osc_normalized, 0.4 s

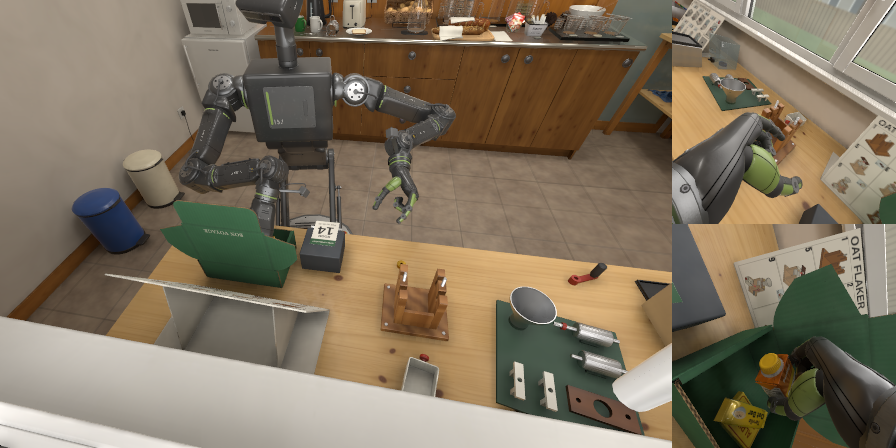R 536 -87 109, 8 -49 -87, 99 16 0, 28, tips 15 14 124, 16 69 126, 6 45 63, -10 43 56, -22 41 51. L 509 284 202, 62 -61 -50, -71 -71 0, 41, tips 15 -8 124, 15 -86 126, 6 -43 74, -10 -40 66, -21 -39 59. Base. Camera 1098 141 756, -70 0 -71, 2 100 -2

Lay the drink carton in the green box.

[0.019, -0.004, -0.369, 0.005, -0.001, -0.007, 0.74, 0.000, 0.000, 0.000, 0.000, 0.000, 0.000, 0.000, 0.000, 0.000, 0.000, 0.000, 0.000, 0.000, 0.000, 0.000, 0.000, 0.000, 0.000, 0.000, 0.000, 0.000, 0.14, 0.000, 0.000, 0.000, 0.000, 0.000, 0.000, 0.000, 0.000, 0.000, 0.000, 0.000, 0.000, 0.000, 0.000, 0.000, 0.000, 0.000, 0.000]
